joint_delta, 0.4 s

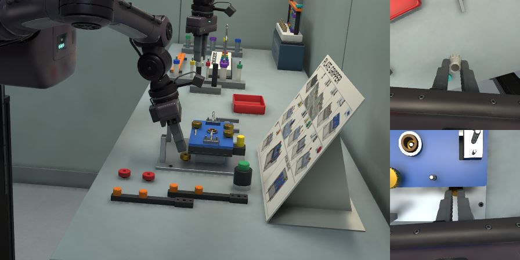R joints 109 36 -114 121 -66 -13 164, 461 -103 44, 34 5 -94, 15 -99 0, 8. L joints 147 53 -136 110 -82 30 115, 441 305 183, 0 0 -100, -35 -94 0, 17. Torso joints 679. Base. Camera 653 -1411 525, -12 94 -32, 99 14 6

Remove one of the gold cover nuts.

R499502499497502499495528 L500500500500500500500483 B500500500
